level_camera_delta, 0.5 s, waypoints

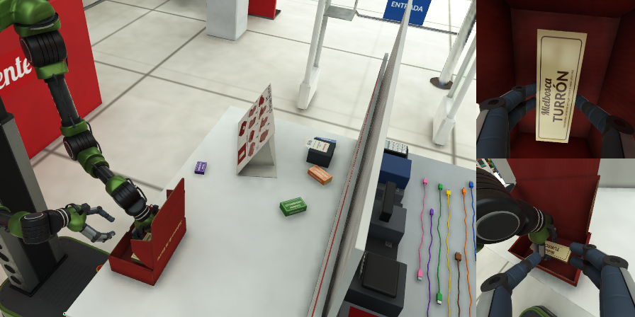R -370 1053 859, 79 58 19, 16 11 -98, 43, tips 0 -31 145, 12 30 147, -12 29 147. L -265 1216 923, -3 100 1, 94 3 -34, 50, tips 0 34 145, 12 -33 147, -12 -33 147. Base. Camera 1261, 4 65 76, 100 -6 0

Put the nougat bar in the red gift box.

R500500500500500500501t500500500i500500500m500500500 L499526500500500500485t500483496i500515497m500514497 B500500500
